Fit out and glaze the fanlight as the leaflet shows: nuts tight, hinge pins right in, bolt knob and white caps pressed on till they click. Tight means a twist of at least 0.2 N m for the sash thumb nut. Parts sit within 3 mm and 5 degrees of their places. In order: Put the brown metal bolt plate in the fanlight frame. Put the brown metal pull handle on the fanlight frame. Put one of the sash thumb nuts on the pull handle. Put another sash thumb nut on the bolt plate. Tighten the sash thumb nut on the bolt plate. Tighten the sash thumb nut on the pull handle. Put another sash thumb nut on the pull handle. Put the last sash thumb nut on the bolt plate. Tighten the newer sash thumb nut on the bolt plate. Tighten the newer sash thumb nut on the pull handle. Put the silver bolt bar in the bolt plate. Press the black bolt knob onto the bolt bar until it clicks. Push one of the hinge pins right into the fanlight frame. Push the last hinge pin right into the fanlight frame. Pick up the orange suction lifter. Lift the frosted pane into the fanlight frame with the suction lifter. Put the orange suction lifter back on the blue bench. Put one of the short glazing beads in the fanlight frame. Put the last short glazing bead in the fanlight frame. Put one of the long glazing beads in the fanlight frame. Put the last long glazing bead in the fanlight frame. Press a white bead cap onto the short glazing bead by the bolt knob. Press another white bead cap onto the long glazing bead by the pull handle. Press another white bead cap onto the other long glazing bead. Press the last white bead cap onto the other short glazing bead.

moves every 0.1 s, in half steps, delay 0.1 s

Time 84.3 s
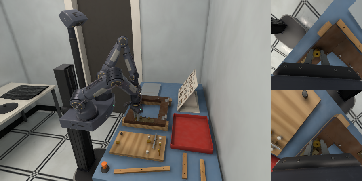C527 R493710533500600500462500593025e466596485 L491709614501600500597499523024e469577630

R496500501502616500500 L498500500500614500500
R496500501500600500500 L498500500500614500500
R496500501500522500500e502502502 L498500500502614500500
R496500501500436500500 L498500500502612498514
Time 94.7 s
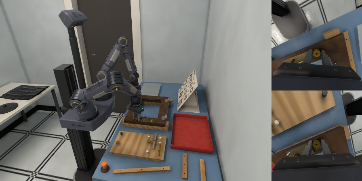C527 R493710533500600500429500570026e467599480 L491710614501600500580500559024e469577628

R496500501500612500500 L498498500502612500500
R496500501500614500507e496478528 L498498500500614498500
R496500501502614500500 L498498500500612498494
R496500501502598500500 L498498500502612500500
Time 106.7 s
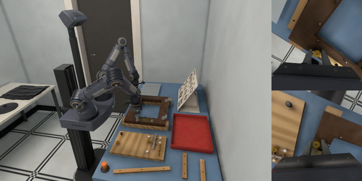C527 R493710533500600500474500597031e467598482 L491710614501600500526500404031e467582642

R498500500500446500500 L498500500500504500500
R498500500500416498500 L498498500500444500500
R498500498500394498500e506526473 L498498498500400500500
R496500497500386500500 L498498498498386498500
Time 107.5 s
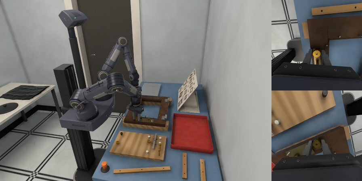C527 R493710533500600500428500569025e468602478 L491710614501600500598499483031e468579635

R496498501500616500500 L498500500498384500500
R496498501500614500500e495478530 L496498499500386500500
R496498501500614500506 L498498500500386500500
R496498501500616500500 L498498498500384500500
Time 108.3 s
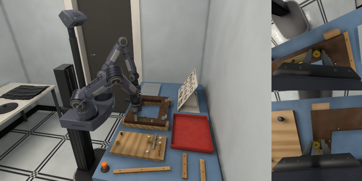C527 R493710533500600500502500600031e466597484 L491710614501600500579499561025e470577628

R498500500500384500500 L498498500500616500500
R498498500500388498500e507528469 L498498500500612500500
R498498498500386498500 L498498500500614498492
R498500498500384500500 L498498500502616498500
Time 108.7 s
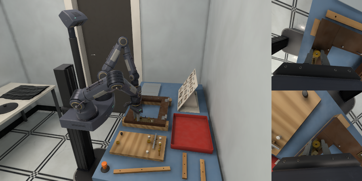C527 R493710533500600501427500568031e468602478 L491710614501600500598499481025e469579635

R498500500500436500487 L498498500502614498500
R498500500500524500500 L498498500500616498500
R498498500500590500500e495482515 L498498500500614500514
R498498500500614500500 L498498500502614500506
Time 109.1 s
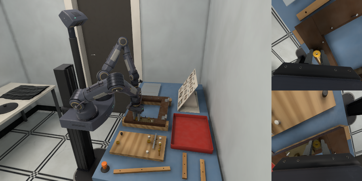C527 R493710533500600500429500570024e468602478 L491710614501600500551500414025e467582641

R496498501500614500500 L498498500500562498500
R496498501500616500500e496478526 L498498500500476500500
R496498501500614500508 L498498500500410500500
R496498501502616500500 L498498498498388500500
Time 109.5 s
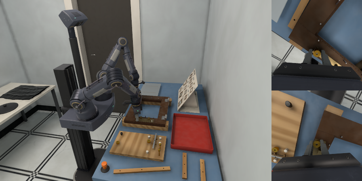C527 R493711533500600500504500600023e466597484 L491710614501600500554500416031e468581640

R496498501502564500500 L498498500498386500500
R496498501500474500500 L498498500500386500500e505494481
R498498498500410500500 L498498498500384500500
R500500498500386500500 L498500498500384500500
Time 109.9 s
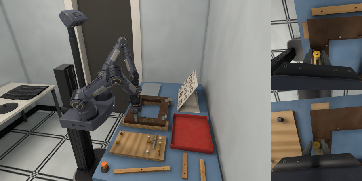C527 R493710534500600501501499600031e466597484 L491710614501600500599499484031e468580636

R498500498500386500500e509530471 L498498500500388500500
R498498500500384498500 L498498500498386500500
R498498500500386498500e507528471 L496498499498386500500
R498500500500386498500 L496500499500386500500
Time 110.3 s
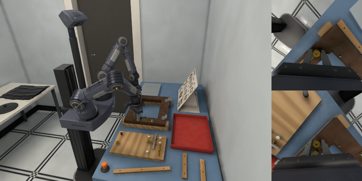C527 R493710534500600501426500568031e468602478 L491710614501600500578499562031e469578630

R498500498500412500500 L498500498500412500500
R498500500500456500500 L500498500500456500500
R498498500 L498498500
hold
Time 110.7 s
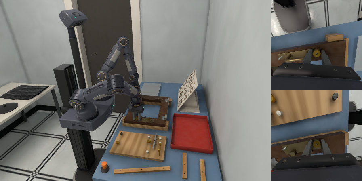C527 R493710533500600501406500534031e468605475 L491710614501600500547500588031e470577626

R498498500500500500500
hold
L498498500500500500500
R498500500500526500486 L498498500500524500487
R498500500500570500500e498488512 L498498500500570500500
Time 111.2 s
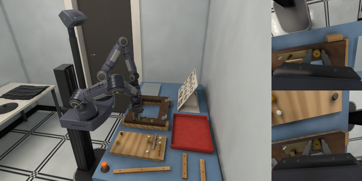C527 R493711533500600501408499540031e468604476 L491710614501600500553500585031e470577626

R498498500500600500500 L498500500500602500500
R496498499500612500500e495478521 L498500500502612498500
R496498499500614500500 L498500500500614498500
R496498499500614502500 L498498500500612500500
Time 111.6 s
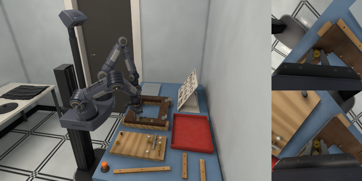C527 R493711533500600501463500593025e467600480 L491710614501600500597499523024e469579633

R496498501500614502506e495478530 L498498500502614500494
R496498501500616500500 L498498500502616498500
R496498501500564500500 L498498500502614498500
R496498501500474500500 L498498500500612500500
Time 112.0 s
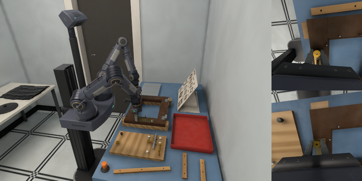C527 R493711533500600500532500595031e466595486 L491710614501600500582499443023e468581639

R496498499500410500500e507524471 L498498500500614500515
R498500500500386500500 L498498500502616498508
R498500500500384500500 L498498500502564498500
R498498500500386498500 L498498500500476500500
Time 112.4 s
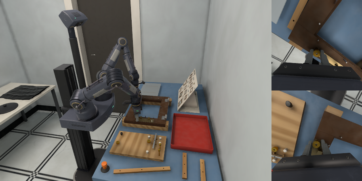C527 R493710534500600500460500592031e467600481 L491710614501600500525500403024e467583643

R498500498500386498500e507528471 L498498500498410500500
R498500498500386500500 L498498500498388500500
R498498498500438500487 L498500498500386500500
R498498500500526500500 L498500498500388500500
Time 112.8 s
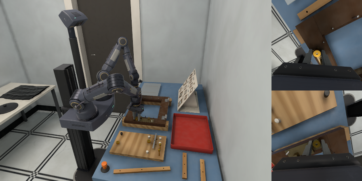C527 R493710533500600501410500544031e468604476 L491710614501600500583499445031e468581638

R498500500500590500500e497484518 L498498500500386500500
R498498500500612500500 L498498502500386500500
R496498501500616500500 L498498500498386500500
R496498501500616500500e496478526 L498498498498386500500
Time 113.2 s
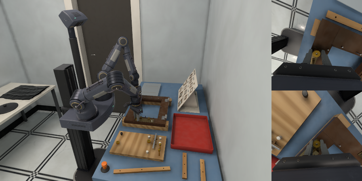C527 R493710533500600500464500593023e467599481 L491710614501600500597499526031e469579632

R496498501502612500508 L498498500500388500500
R496498501502614500500 L498500500500386500500
L498500500500438500486
R498498500500474500500 L496498499500526500500
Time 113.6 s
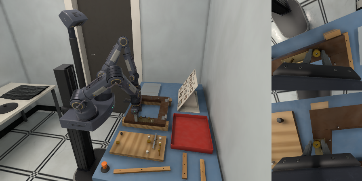C527 R493710533500600500532499595031e466595486 L491710614501600500557499582031e470577626

R498500498500410500500 L498498498500590500500
R498500500500388500500e510530465 L498498500500612500500
R498500500500386500500 L498498500502614500500
R498498500500388498500 L498498500502612498500
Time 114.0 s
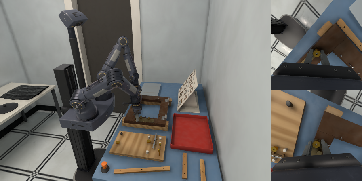C527 R493710533500600500461500592031e467600480 L491710614501600500597500523025e469579633

R498498500500386498500 L498498500500614498500
R498500500500386500500e506530475 L498500500500614500500
R498500498500436500486 L498500500502614500500
R498498500500528500500 L498498500500472500500
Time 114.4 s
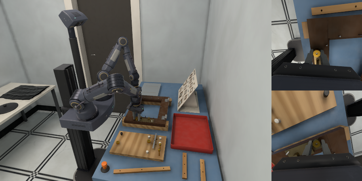C527 R493711533500600501410499544031e468605475 L491710614501600500583500444024e468581639

hold
R498498500
hold
hold
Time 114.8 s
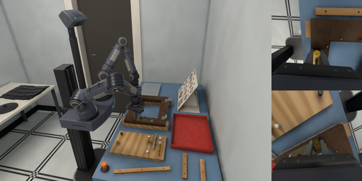C527 R493710533500600501421500561025e468603477 L491710614501600500596499472023e468580636

R496500499500500500492 L498498500500508500490
L498498500500518500500
L498498498500524498500
L498498498500524498500
L498498498500520500500
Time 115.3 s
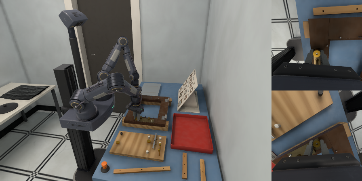C527 R493710533500600500421500561025e468603477 L491710614501600500593499462023e468580637

L498498498500516500500
L498498498500512500500
L498498498500510498500
L498498498500512498500
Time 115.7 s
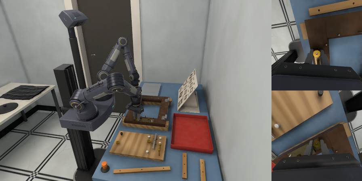C527 R493710533500600500421500561025e468603477 L491710614501600500589499454023e468580638

L498498498500512500500
L498498498500512500500
L498498498500512500500
L498498498500512500500
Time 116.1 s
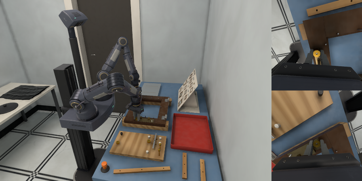C527 R493710533500600500421500561025e468603477 L491710614501600500586499449023e468581638

L498498498500512500500
R498498500 L498498500500500500500
hold
hold
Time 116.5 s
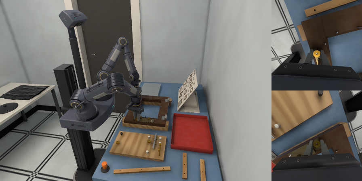C527 R493710533500600500421500561025e468603477 L491710614500600500584500446023e468581638

hold
hold
L498498498500500500515
L498496498500500500508
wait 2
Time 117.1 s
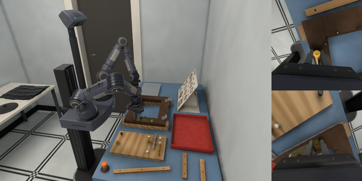C527 R493710533500600500421500561025e468603477 L491710614500600500585500447037e467581638

hold
hold
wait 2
R498498500500538500500 L496482499
R498498500500576500500 L496464499
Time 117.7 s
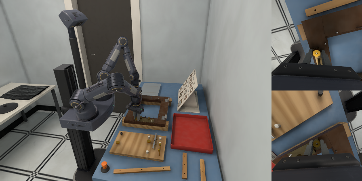C527 R493710533500600500423500563025e468602478 L491710614500600500585500447031e466580638

R498498500500592500500 L498454500
R498498500500590500500e497484518 L498452500
R496498499500592500500 L498454500
R496498499502592500514 L498462500
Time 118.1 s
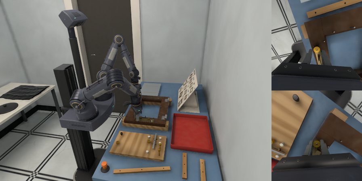C527 R493710533500600500479500598025e467598482 L491700614500600500585500447031e456574639

R496498501502592500506 L498478500
R496498501500576500500
R498498502500506500500e500504498 L498498500
R498498502500432500500e506522475
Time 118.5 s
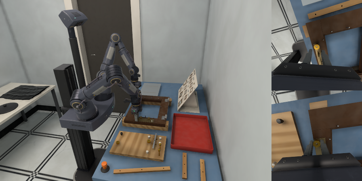C527 R493710533501600500534500594030e466595486 L491696614500600500585500447031e454573638

R498500498500394500500 L498498500
R498500498500388500500
R498500498500388500500
R498498500500384498500e507528471
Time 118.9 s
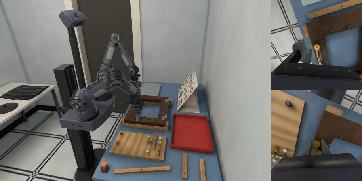C527 R493710533500600501461499592031e467600480 L491696614500600500585500447031e454573638

R496498499500386498500
R498500500500400500487
R498500500500478500500
R498500500500562500500e498490512
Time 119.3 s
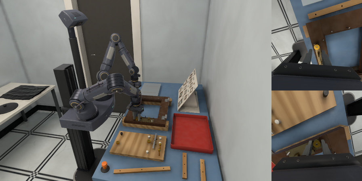C527 R493710533500600501410499544031e468604476 L491696614500600500585500447031e454573638

R498498500500604500500
R498498500500616500500e496478524
R498498500500614500500
R498498500500614500508
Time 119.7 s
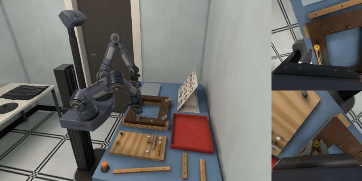C527 R493710533500600501463500593023e467599481 L491696614500600500585500447031e454573638

R498498500500614502500
R498498502500600502500e496484524
R498498502500522500500
R498500498500436498500
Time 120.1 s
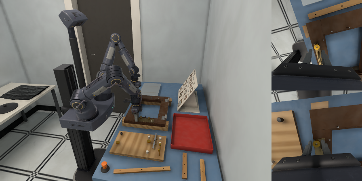C527 R493710534500600500534500594031e466596485 L491696614500600500585500447031e454573638

R496500497500394500500
R496498497500388500500e507528467
R498498500500386498500
R498500500500384498500
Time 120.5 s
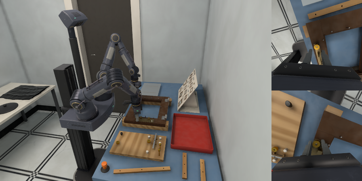C527 R493710533500600501462499592031e467601479 L491696614500600500585500447031e454573638

R498500500500386500500e506528475
R498498498500400500486
R498498498500480500500
R498500500500564500500e500488514
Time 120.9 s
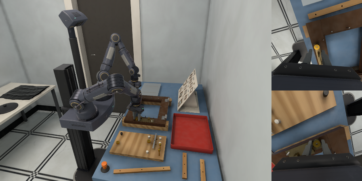C527 R493710533500600501410499544031e468604476 L491696614500600500585500447031e454573638

R498500500500604500500
R498498500500612500500e496478524
R498498500500614500500
R498500500500616500506
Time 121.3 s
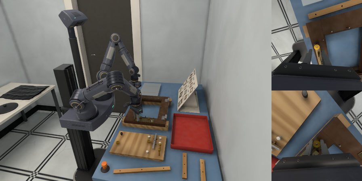C527 R493710533500600501463500593025e467599481 L491696614500600500585500447031e454573638

R498498500500614500500e496480528
R498498502500606500500
R498498500500554500500
R498500500500494500500
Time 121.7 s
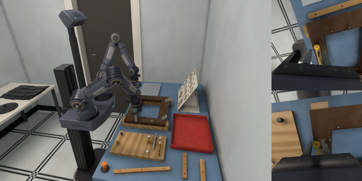C527 R493710533500600500538500593031e466595486 L491696614500600500585500447031e454573638

R498500498500466500500
R498498498500462500500
R498498500500462500500
R498500500500456500500
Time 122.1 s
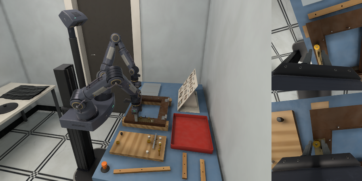C527 R493710533500600500517500599031e466597484 L491696614500600500585500447031e454573638

R498500500500432500500
R498498500500404498500e505526470
R498498498500388498500
R498500498500386500500
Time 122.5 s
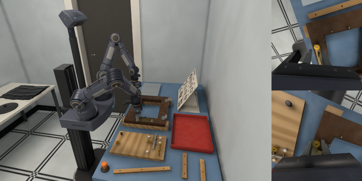C527 R493710533501600501461500592031e467601479 L491696614500600500585500447031e454573638

R498500500500386500500
R498500500500392500500e505526479
R496498499500432498500
R498498500500474498500
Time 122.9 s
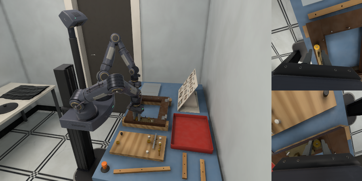C527 R493711533500600501408499538031e468606475 L491696614500600500585500447031e453573638

hold
hold
R498500500500546500487
R498500500500594500500e499484516
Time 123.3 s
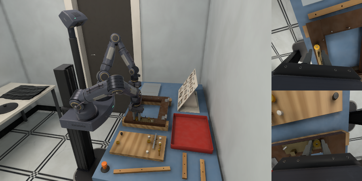C527 R493710533500600501407500537031e468605476 L491696614500600500585500447031e453573638

R498498500500614500500
R498498498500614502500
R498498500500490500500
hold
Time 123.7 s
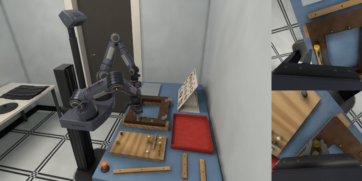C527 R493711533500600500455500590025e468601479 L491696614500600500585500447031e454573638

hold
hold
hold
R498498500500510498490
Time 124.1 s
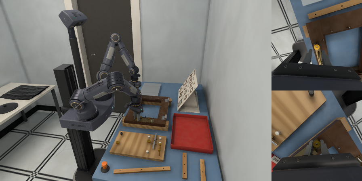C527 R493711533500600500434500575024e468602478 L491696614500600500585500447031e454573638

R498498500500520498500e500502500
R498498500500524500500
R498498500500522500500
R498498500500524500500
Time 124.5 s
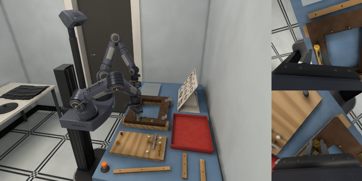C527 R493711533501600500446500584023e468602479 L491696614500600500585500447031e454573638

R496498499500524500500
R496498499500524500500
R496498499502524500500
R496498499502524500500
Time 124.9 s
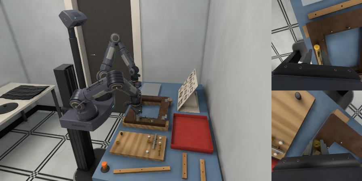C527 R493711533501600500461500592023e467600480 L491696614500600500585500447031e454573638

R496498499500522500500
R496498499500518500500
R498498500500514500500
R498498502500510500500
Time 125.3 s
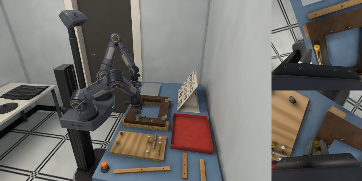C527 R493711533501600500473500596023e467599481 L491696614500600500585500447031e454573638

R498498502500510500500
R498498502500510500500
R496498501500510500500
R496498501502510500500
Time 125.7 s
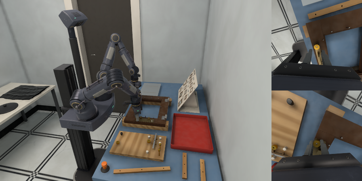C527 R493711533501600500479500598023e467599482 L491696614500600500585500447031e454573638

R496498501502510500500
R498498500500500500500
hold
hold
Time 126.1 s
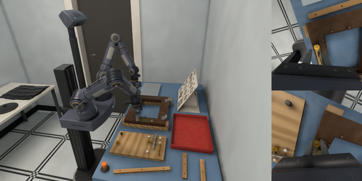C527 R493711533501600500481500598023e467599482 L491696614500600500585500447031e454573638

hold
hold
R498498500500500500515
R498496500500500500508
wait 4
